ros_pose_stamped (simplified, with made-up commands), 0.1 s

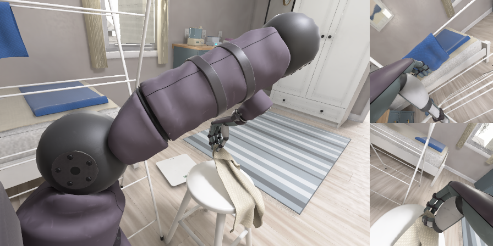R 208 -701 594, 0 22 -98, 100 0 0, 3, tips 17 25 140, 22 43 141, 4 43 141, -13 42 136, -27 45 121. L 536 -101 1007, 0 0 -100, -100 0 0, 114, tips 15 24 137, 21 -109 141, 4 -109 140, -13 -110 136, -28 -111 118. Camera -192 -141 1024, 65 -62 -44, -66 -75 6
right_pose: {position: {x: 0.2080, y: -0.7006, z: 0.5936}, orientation: {x: -0.703, y: -0.703, z: -0.079, w: 0.076}}
right_gripper: {position: 0.0031}
right_thumb: {thumb_x: 0.0171, thumb_y: 0.0245, thumb_z: 0.1398}
right_index: {index_x: 0.0217, index_y: 0.0427, index_z: 0.1406}
right_middle: {middle_x: 0.0037, middle_y: 0.0427, middle_z: 0.1407}
right_ring: {ring_x: -0.0129, ring_y: 0.0419, ring_z: 0.1360}
right_little: {little_x: -0.0273, little_y: 0.0450, little_z: 0.1210}
left_pose: {position: {x: 0.5356, y: -0.1014, z: 1.0071}, orientation: {x: -0.707, y: 0.707, z: 0.000, w: 0.001}}
left_gripper: {position: 0.1142}
left_thumb: {thumb_x: 0.0151, thumb_y: 0.0244, thumb_z: 0.1374}
left_index: {index_x: 0.0210, index_y: -0.1092, index_z: 0.1406}
left_middle: {middle_x: 0.0040, middle_y: -0.1093, middle_z: 0.1405}
left_ring: {ring_x: -0.0125, ring_y: -0.1100, ring_z: 0.1359}
left_little: {little_x: -0.0281, little_y: -0.1111, little_z: 0.1181}

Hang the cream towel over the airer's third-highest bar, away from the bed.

right_pose: {position: {x: 0.2544, y: -0.7006, z: 0.5624}, orientation: {x: -0.703, y: -0.703, z: -0.078, w: 0.073}}
right_gripper: {position: 0.0004}
right_thumb: {thumb_x: 0.0170, thumb_y: 0.0463, thumb_z: 0.1337}
right_index: {index_x: 0.0190, index_y: 0.0323, index_z: 0.1355}
right_middle: {middle_x: 0.0048, middle_y: 0.0367, middle_z: 0.1371}
right_ring: {ring_x: -0.0129, ring_y: 0.0418, ring_z: 0.1359}
right_little: {little_x: -0.0273, little_y: 0.0458, little_z: 0.1202}
left_pose: {position: {x: 0.5354, y: -0.1014, z: 1.0071}, orientation: {x: -0.707, y: 0.707, z: 0.000, w: 0.000}}
